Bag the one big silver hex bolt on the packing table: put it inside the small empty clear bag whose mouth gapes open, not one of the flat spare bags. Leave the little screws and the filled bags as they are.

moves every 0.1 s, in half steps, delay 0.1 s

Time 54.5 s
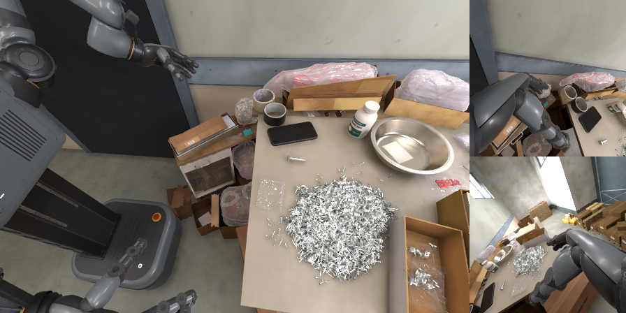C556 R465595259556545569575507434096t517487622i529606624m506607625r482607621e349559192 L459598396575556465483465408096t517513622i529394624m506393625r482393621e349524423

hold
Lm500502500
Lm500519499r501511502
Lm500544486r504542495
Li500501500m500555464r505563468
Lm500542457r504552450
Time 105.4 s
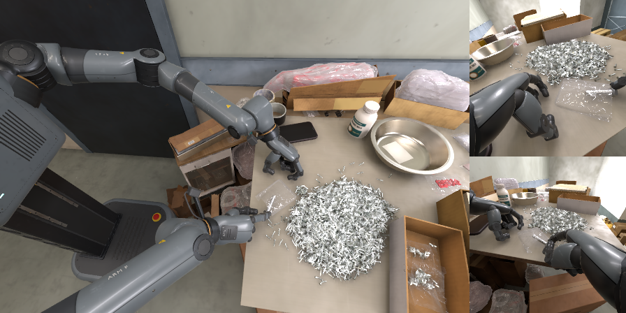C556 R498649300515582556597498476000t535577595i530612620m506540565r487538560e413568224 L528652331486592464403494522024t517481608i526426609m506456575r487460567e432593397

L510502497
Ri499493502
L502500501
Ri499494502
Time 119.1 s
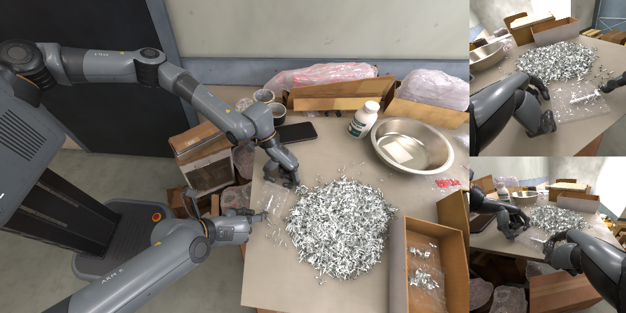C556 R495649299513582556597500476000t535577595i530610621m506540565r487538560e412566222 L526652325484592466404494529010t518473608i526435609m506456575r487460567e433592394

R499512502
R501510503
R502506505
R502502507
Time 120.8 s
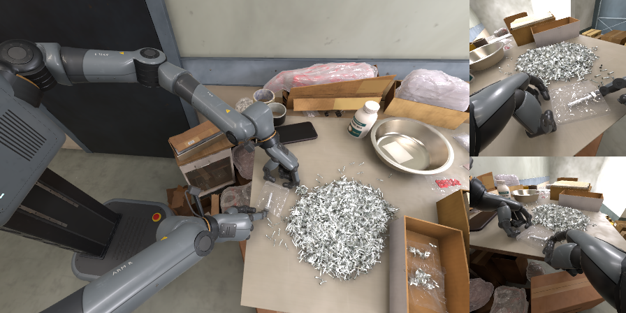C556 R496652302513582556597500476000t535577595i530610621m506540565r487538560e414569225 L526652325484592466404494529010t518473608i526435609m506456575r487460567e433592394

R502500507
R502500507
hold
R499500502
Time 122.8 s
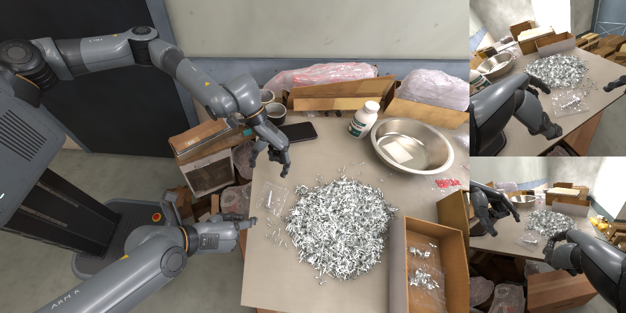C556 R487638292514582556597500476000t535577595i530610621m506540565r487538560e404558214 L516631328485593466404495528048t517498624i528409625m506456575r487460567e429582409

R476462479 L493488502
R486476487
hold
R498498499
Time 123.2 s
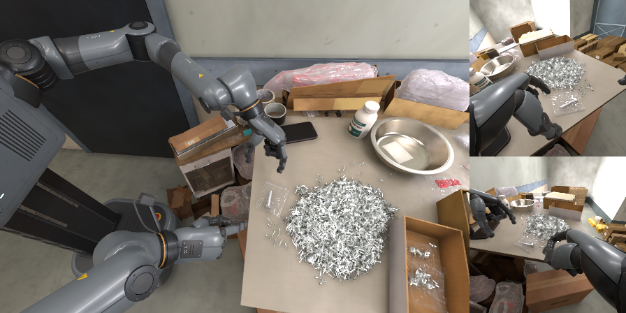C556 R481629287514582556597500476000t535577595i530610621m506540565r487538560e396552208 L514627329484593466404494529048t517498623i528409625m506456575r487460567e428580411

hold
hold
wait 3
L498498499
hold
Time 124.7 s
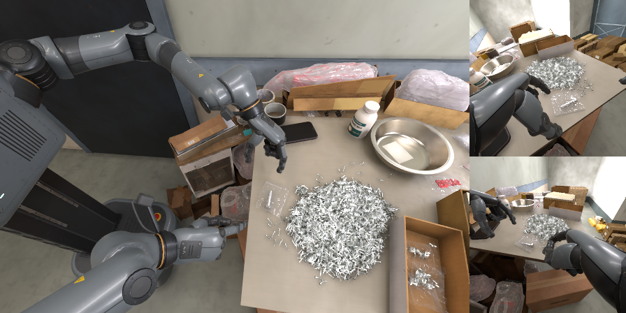C556 R481629287514582556597500476000t535577595i530610621m506540565r487538560e396552208 L514627329484593466404494529048t517498623i528409625m506456575r487460567e428580411

done
